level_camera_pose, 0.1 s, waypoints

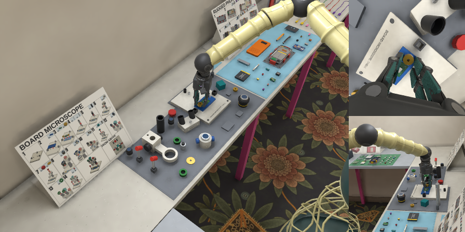R 132 1147 1185, 0 100 0, -95 0 31, 30. Camera 1204, 0 73 68, 100 0 0
R533787546500600500405500531030

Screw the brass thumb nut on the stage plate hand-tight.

R532787546500600500401500488030
